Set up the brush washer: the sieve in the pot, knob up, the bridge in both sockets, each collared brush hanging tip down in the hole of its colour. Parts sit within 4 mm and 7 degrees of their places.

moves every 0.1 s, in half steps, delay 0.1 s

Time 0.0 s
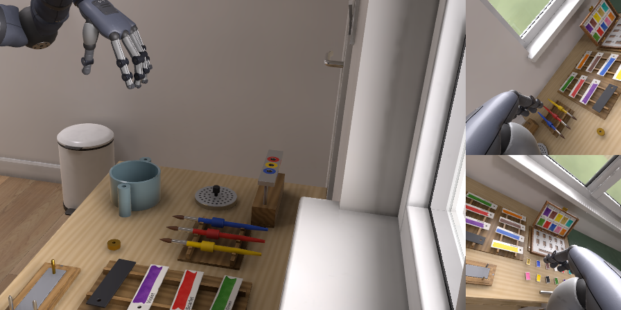C525 R398599423500600500583500444096t515488623i521606624m504606625r487607622l472604602e344542364 L447582503500600500417500556096t515512623i521394624m504394625r487393622l472396602e393579573

hold
B503500495
B512500482
L501500496 B523499465
R506504492 B533498449
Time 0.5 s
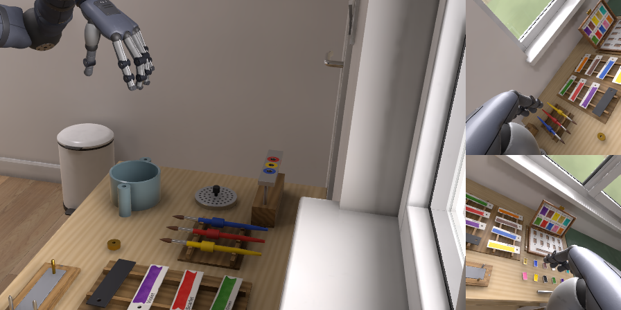C525 R398598419500600499581499441096t515488623i521606624m504606625r487607622l472604602e343542362 L450582497501600499419501559096t515512623i521394624m504394625r487393622l472396602e397579570

R504504487 L507504487 B540498439
R500502492 B544498435
B543497435
B539498439
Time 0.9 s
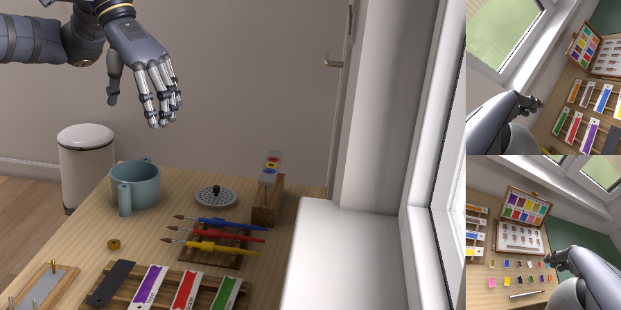C525 R401599389500600500569500427096t515488623i521606624m504606625r487607622l472604602e336542346 L467582456500600500431500573096t515512623i521394624m504394625r487393622l472396602e425578542

B533498450
B524499465
L497498506 B513499481
R499496507
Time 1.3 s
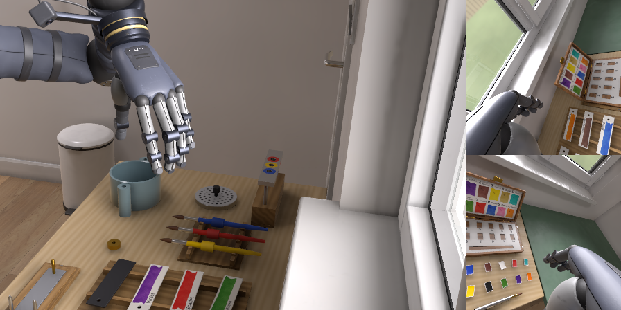C525 R399599368500600501558501419096t515488623i521606624m504606625r487607622l472604602e327542332 L473582425500600500442500581096t515512623i521394624m504394625r487393622l472396602e446578512

R499496510 L497496511
hold
L500500500
hold
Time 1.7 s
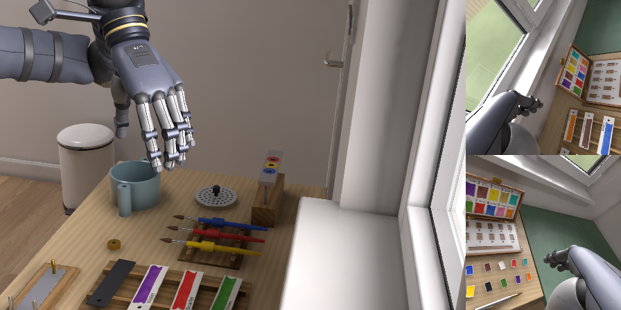C525 R399599369500600500558500419096t515488623i521606624m504606625r487607622l472604602e327542332 L473582426500600500442500581096t515512623i521394624m504394625r487393622l472396602e447578511

hold
hold
hold
hold
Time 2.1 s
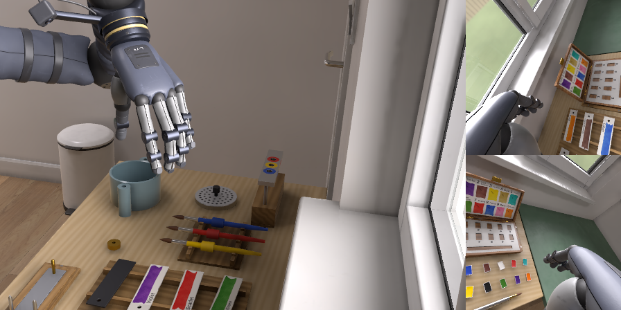C525 R399599368500600500558500419096t515488623i521606624m504606625r487607622l472604602e327542332 L473582426500600500442500581096t515512623i521394624m504394625r487393622l472396602e447579511

Li501500500r500511501l500502501
Li502500500m501500500r500542494l502524507
Li502500500m502500500r502563467l506554496
Lr503549448l507560468
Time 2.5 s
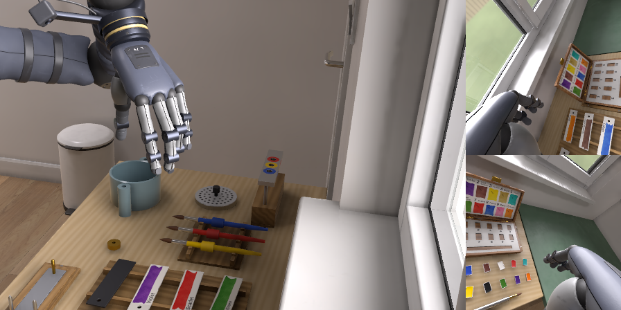C525 R399599368500600500558500419096t515488623i521606624m504606625r487607622l472604602e327542332 L473582426500600500442500581096t515512623i523395624m505394625r487425619l473413608e447579511

Ll505536455
Ll501509466
Ll500499485
Lt500499500i500502501m500501500r500499495l500499494
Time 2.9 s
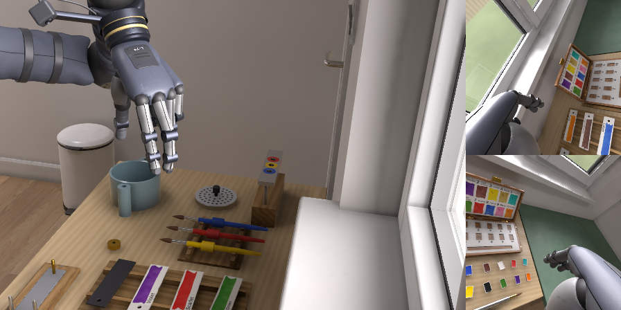C525 R399599368500600500558500419096t515488623i521606624m504606625r487607622l472604602e327542332 L473582426500600500442500581096t515512623i523394624m506394625r490461571l479462563e447579511

L501506510t500491501i500512501m500509500
L506514523500498500500t500489501i500514501m500512500
L511524542500496500500t500486501i501511500m500512500
L514532562501492499500t500488500i501510500m500512500
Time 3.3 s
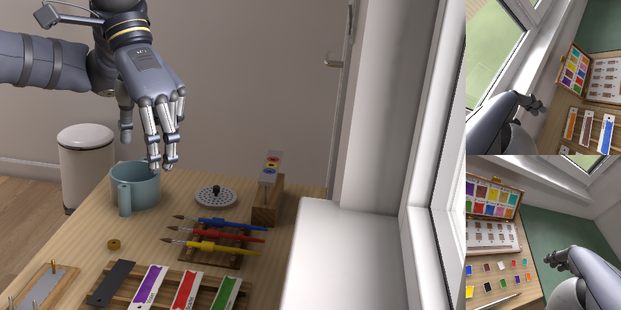C525 R399599368500600500558500419096t515488623i521606624m504606625r487607622l472604602e327542332 L474584429500600500441500581082t515502624i523408626m506404625r490460566l479461560e446583510

L517542579500488497500t500488500i500511500m500512500
L518546589499486499500t500487500i500511500m500512500e441582514
L518548595500486500500t500488500i500511500m500512500e433558532
L519548593501484499500t500490500i500511500m500512500e433548532
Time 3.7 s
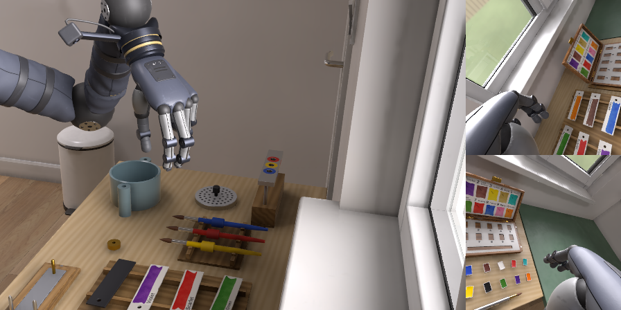C525 R399599368500600500558500419096t515488623i521606624m504606625r487607622l472604602e327542332 L478593446501600498434502575052t515486625i524421626m506419625r490460566l479461559e436601512

L519548593500484497500t500491500i500506500m500505500e435550519
L519550593500484497500t500498500i500504500m500505500e436548512
L521550592500484497500t500497500
L521548592500486497500t500498499i500503499
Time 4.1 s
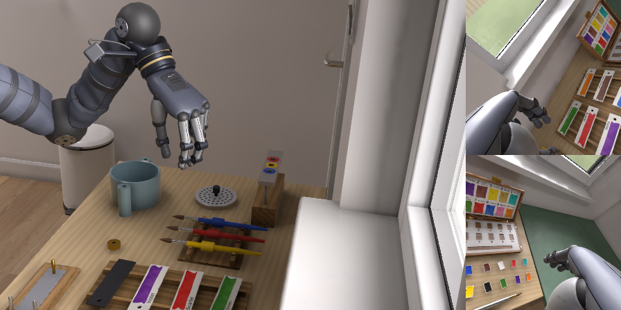C525 R399599368500600500558500419096t515488623i521606624m504606625r487607622l472604602e327542332 L482604467503600498426503567034t515478625i524430626m506429625r490460566l479461559e421612517

L519548593501486499500t500492499i499505499m500504499r500500498l500500498
L518550592501484499500t500499500i499500500m501501500r499500500l501500500
L519550591499484499500i500498500r500500501l500500501
L519550591499484499500r500500501l500500501
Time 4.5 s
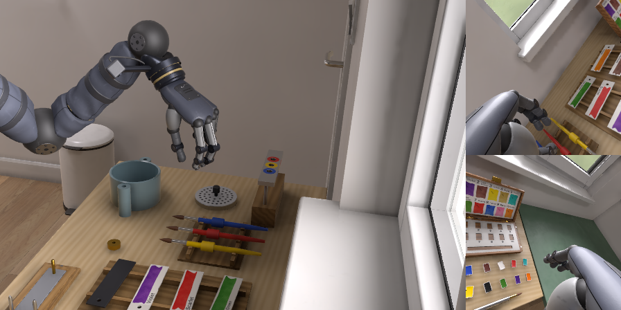C525 R399599368500600500558500419096t515488623i521606624m504606625r487607622l472604602e327542332 L487615487504600498419505558027t515474624i523432625m506432625r490460566l479461559e410618518

L521550592500484497500m500499500
L519552591500486497500
L519552591500486497500
L519552591500484497500
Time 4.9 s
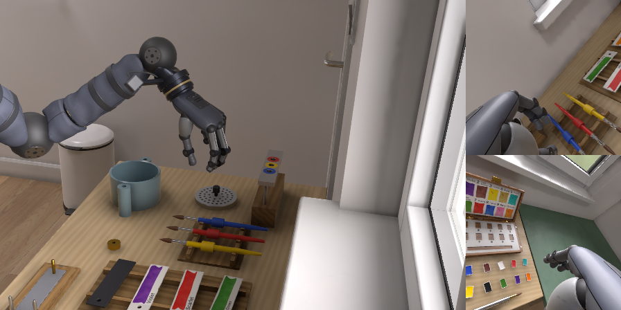C525 R399599368500600500558500419096t515488623i521606624m504606625r487607622l472604602e327542332 L491626507506600497413506549030t515475624i524431625m507431625r490460566l478461560e403621519

L518552589500484497500
L518554589500484497500
L516550582500486497500
L514546568500488500500
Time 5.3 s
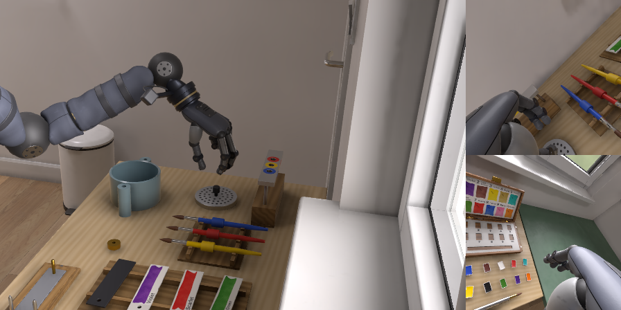C525 R399599368500600500558500419096t515488623i521606624m504606625r487607622l472604602e327542332 L496638526508600497408508538030t515475624i524431625m507431625r490460566l478461560e401621519

L510536550500490500500
L507528530501494499500
L503516514501496499500
L501506504
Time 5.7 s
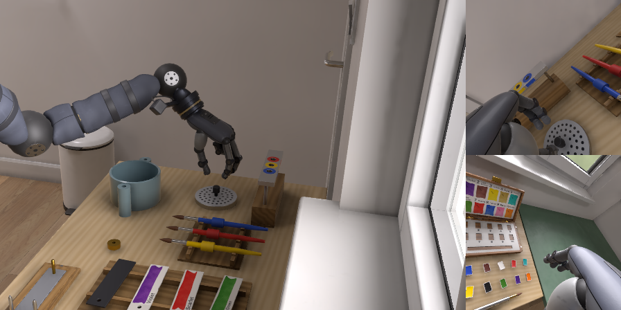C525 R399599368500600500558500419096t515488623i521606624m504606625r487607622l472604602e327542332 L498645536508600497406508532030t515475624i524431625m507431625r490460566l478461560e402620520

hold
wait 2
L500500500
L500514497
L500528497
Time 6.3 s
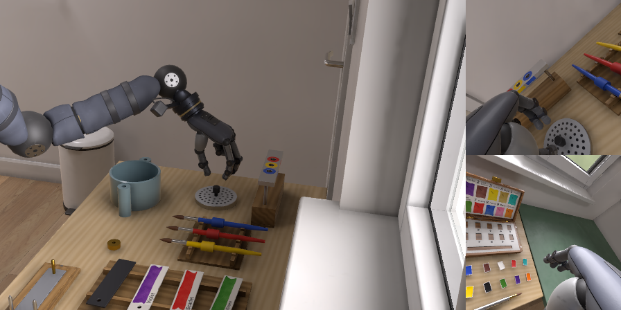C525 R399599368500600500558500419096t515488623i521606624m504606625r487607622l472604602e327542332 L498646536508600497406509532030t515475624i524431625m507431625r490460566l478461560e402621519

L501534499
L501532499t500496500i500503500m500504500
L499528499t500495500i500504500m500505500
L499522499m500505500
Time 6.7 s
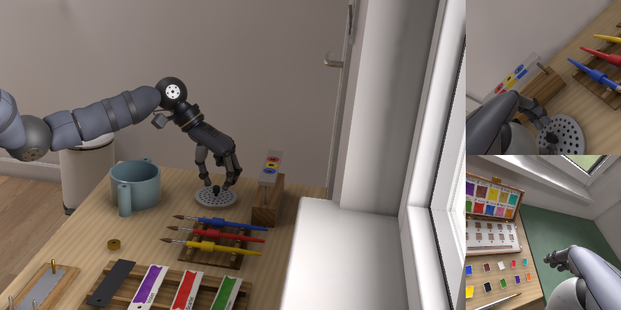C525 R399599368500600500558500419096t515488623i521606624m504606625r487607622l472604602e327542332 L498653536508600497406508532026t515473624i524432625m507433625r490460566l478461560e402622518

L500512500t500496500i500504500m500505500
Lt500496500i500504500m500505500
Li500504500m500505500
Lt500496500i500504500m500505500
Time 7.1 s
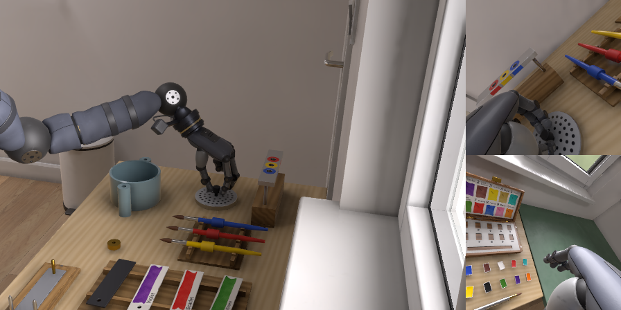C525 R399599368500600500558500419096t515488623i521606624m504606625r487607622l472604602e327542332 L498655536508600497406508532015t515468624i524437625m507439625r490460566l478461560e401623517

Lt500496500i500504500m500505500
Lt500501500i500504500m500501500
Li500504500
Li500505500
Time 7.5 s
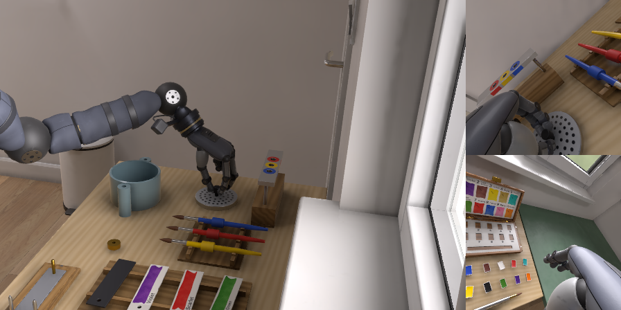C525 R399599368500600500558500419096t515488623i521606624m504606625r487607622l472604602e327542332 L498655536508600497406509532011t515468625i524442625m507442626r490460566l478461560e401623517

Lt500496499i500500499m500502499
Lt500491498i499501499m499504498r500500498l500500499
Lt501490497r500500497l501500497
Lt501491498i499503499m500505498r500500497
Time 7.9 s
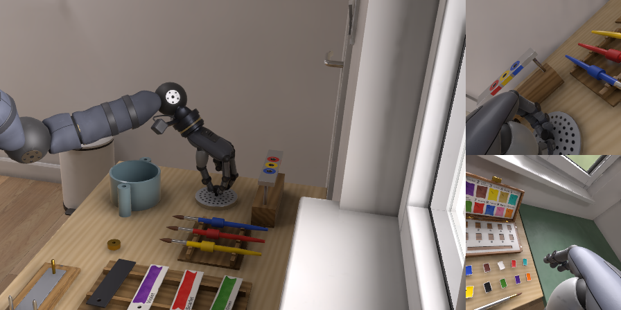C525 R399599368500600500558500419096t515488623i521606624m504606625r487607622l472604602e327542332 L498655536508600497406508532009t515467624i524442625m506443625r490460565l478461559e401623517

Li499505499m500505498r500500497l501499497
Lt500492498r500500497
Lr500500497l500500498
L500496500t500491497r500500497l500500498
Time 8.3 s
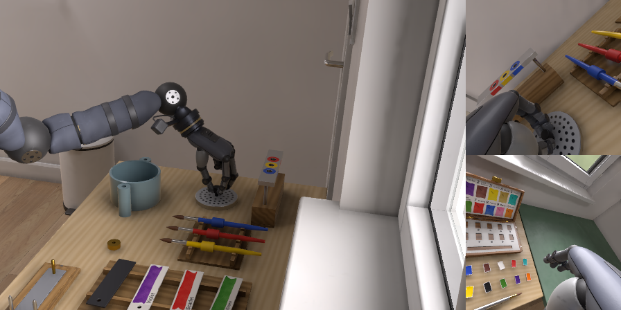C525 R399599368500600500558500419096t515488623i521606624m504606625r487607622l472604602e327542332 L498655536508600497406508532009t515466624i523443625m506443625r490460561l479460555e401623517

L499482499t500490497m500505498l500499498
L496462499r500499497l500499498
L484438498i499505498l500499498
L469420500t501489497m500506498
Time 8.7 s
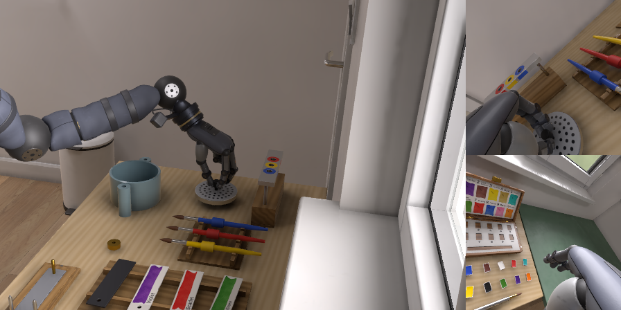C525 R399599368500600500558500419096t515488623i521606624m504606625r487607622l472604602e327542332 L497650535508600497406508532008t515466624i523443626m506443625r490460558l479459553e401622518

L445420498t501488496m499507497r500499499l500499499
L424428497i499505498
L407442494r499499499
L398456494i499506498m500506497r499499499
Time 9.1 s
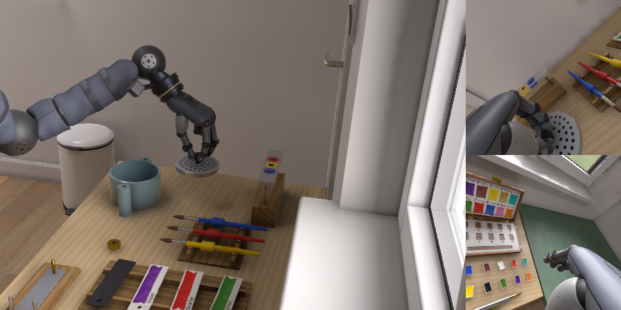C525 R399599368500600500558500419096t515488623i521606624m504606625r487607622l472604602e327542332 L484633535509600498406509532008t515466624i523443625m506443625r490459557l478458551e394621522

L393474494e425518487
L393490494
L404508494
L422524495499502501500
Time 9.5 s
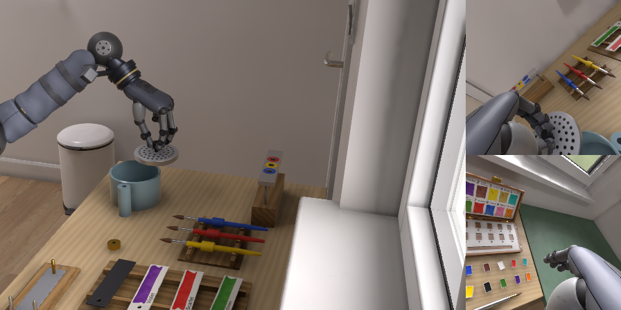C525 R399599368500600500558500419096t515488623i521606624m504606625r487607622l472604602e327542332 L462628534509600498406509532008t515466624i523443625m506443625r490458556l478458551e378625520

L452530497
L479528498
L494518500
hold
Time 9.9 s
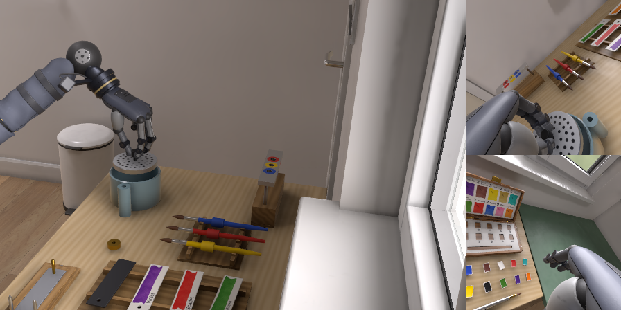C525 R399599368500600500558500419096t515488623i521606624m504606625r487607622l472604602e327542332 L453634533508600497406509532008t515466624i523443625m506443625r490458556l478458551e367627515

hold
hold
L499506499
L499512499t500488496r500499500
L499518501499498499500
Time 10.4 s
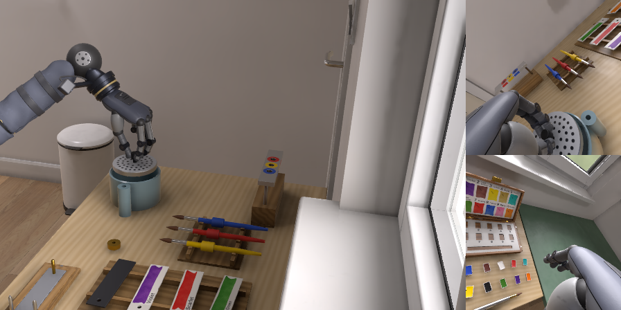C525 R399599368500600500558500419096t515488623i521606624m504606625r487607622l472604602e327542332 L453635533508600497406509532008t515466624i523443625m506443625r490458556l478458551e367628514

L499520501
L500528500
L501534499
L501540499
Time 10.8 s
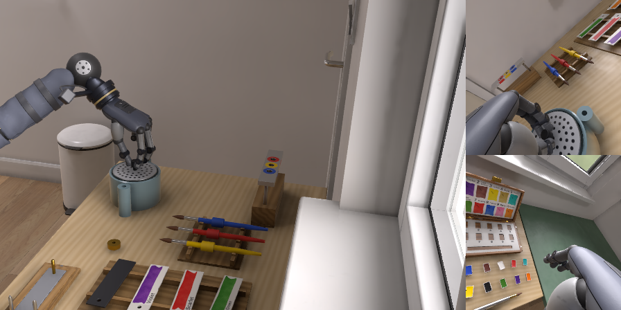C525 R399599368500600500558500419096t515488623i521606624m504606625r487607622l472604602e327542332 L453641533509600497406509531008t515466624i523443625m506443625r490457556l478458551e365629512

L500540500
L499536501e499510482
L499532499e500510483
L499528499e499508487
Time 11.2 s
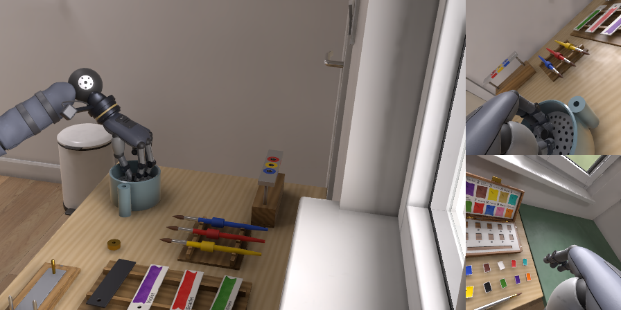C525 R399599368500600500558500419096t515488623i521606624m504606625r487607622l472604602e327542332 L453649533509600497406509532008t515466624i523443625m506443625r490457556l478458551e364631508

L500522500
L500512500
Lt499489496
hold
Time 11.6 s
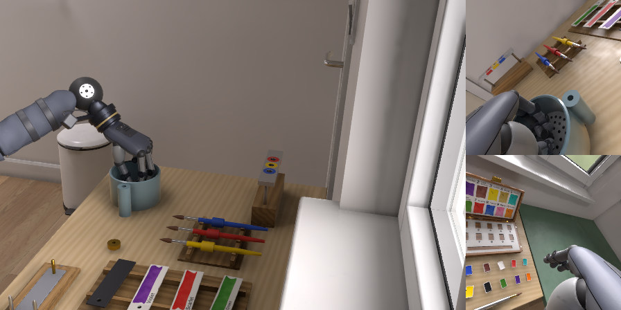C525 R399599368500600500558500419096t515488623i521606624m504606625r487607622l472604602e327542332 L453653533509600497406509532008t515466624i523443625m506443625r490457556l478458551e364632506

hold
Lt500494499i500503499m500503499
L500498500t501500500i500499500m500500501
Lt500501500i500498500m500498500
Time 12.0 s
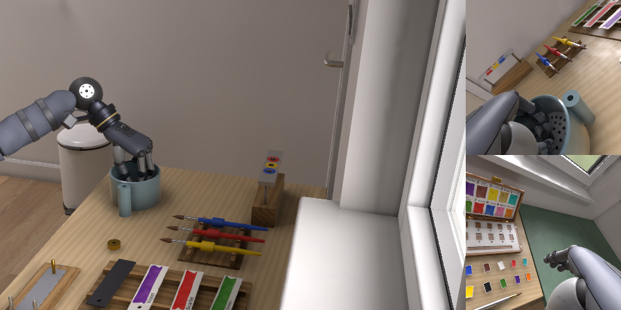C525 R399599368500600500558500419096t515488623i521606624m504606625r487607622l472604602e327542332 L453653533509600497406509532009t515467624i524443625m506443625r490457556l478458551e364632506

Lt500502500i500497500m500497500
Lt500503500i500496500m500496499
L499496501t500503500i500496500
L499484501t500501500i500496500m500496500r500501502l501502502
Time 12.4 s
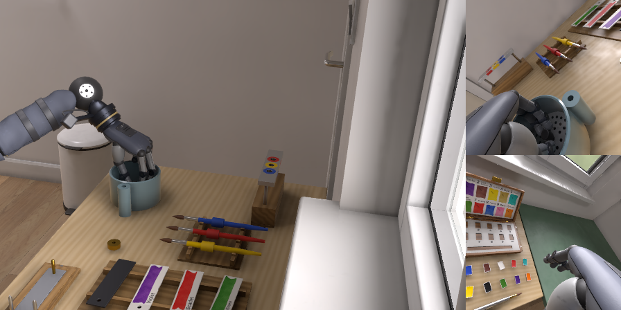C525 R399599368500600500558500419096t515488623i521606624m504606625r487607622l472604602e327542332 L453653533509600497406509532016t515470624i523439625m506439625r490457556l478458551e364632506

L500470500r500502506l500501503
L501458499r500500505l500502506
L506448500t500504500i500496500m500496500r500500503
L521438499500498503500t500512500i500488500m500488500r500500502l500500503
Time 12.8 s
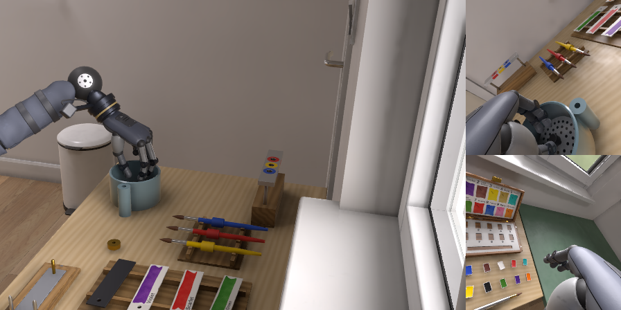C525 R399599368500600500558500419096t515488623i521606624m504606625r487607622l472604602e327542332 L453646533509600497406509531020t515470624i524436625m506436625r490458562l478460556e364631508

L544430499t500514500i500487500m500486500r500500502l501500502
L569436499500496503500r500500502e573478543
L589446499501494504500i500496500r500500502e590474537
L602456495501494504500l500500501
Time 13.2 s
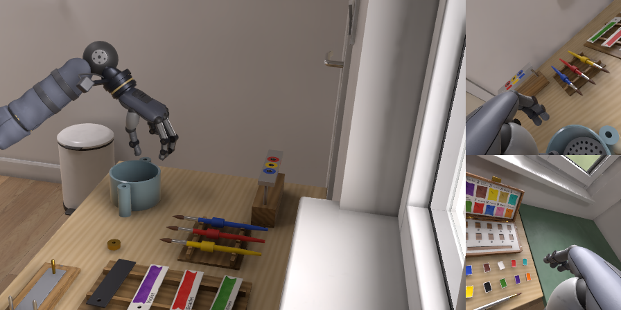C525 R399599368500600500558500419096t515488623i521606624m504606625r487607622l472604602e327542332 L464632533507600497405507529047t515484624i524423625m506422625r490459564l479461559e375627517

L606466496503496503500r500501501
L608476495501496501500r500501501
L609482496501494501500
L610488498501494501500
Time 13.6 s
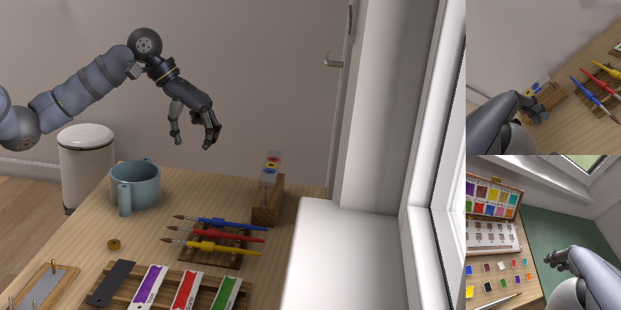C525 R399599368500600500558500419096t515488623i521606624m504606625r487607622l472604602e327542332 L487625532504600498403504526049t515485624i524422625m506421625r490459565l478461559e395619523

L612492496501494501500
L610498495503494503500
L607502498503494503500
L598506499
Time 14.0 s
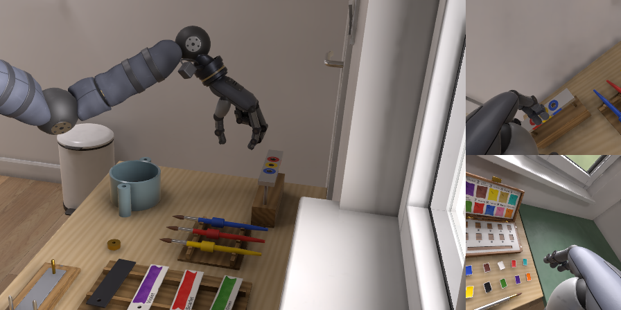C525 R399599368500600500558500419096t515488623i521606624m504606625r487607622l472604602e327542332 L511624531501600499402501522049t515485624i524422625m506421625r490460566l478461560e415609523

L582512498501496499500
L557516498501496499500
L533516499
L514510500
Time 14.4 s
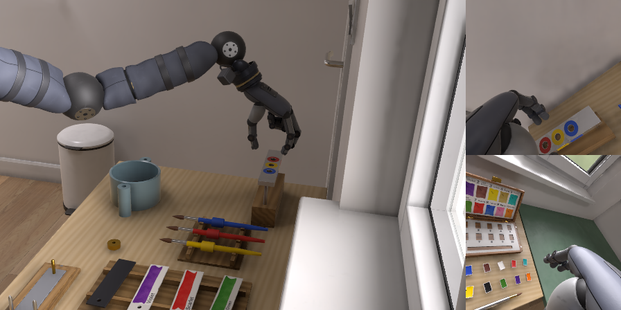C525 R399599368500600500558500419096t515488623i521606624m504606625r487607622l472604602e327542332 L527626531500600500402500519049t515485624i524422625m506421625r490460566l478461560e429599520

L503504500500500500500
hold
hold
L499516499
L497532497
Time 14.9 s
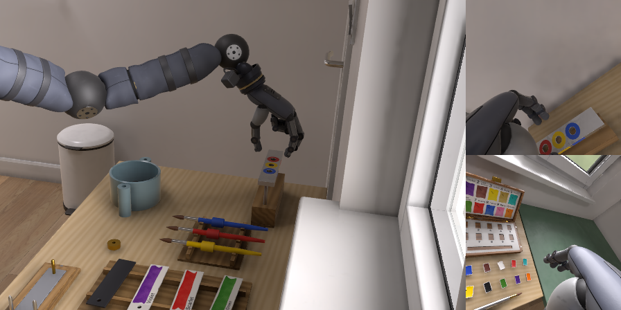C525 R399599368500600500558500419096t515488623i521606624m504606625r487607622l472604602e327542332 L528627531500600500402500519049t515485624i524422625m506421625r490460566l478461560e430598519

L497538497
L499534499501500499500t500496500i500504500m500504500
L500528500t500495500i500505500m500505500
L499524499t500495500i500505500m500505500
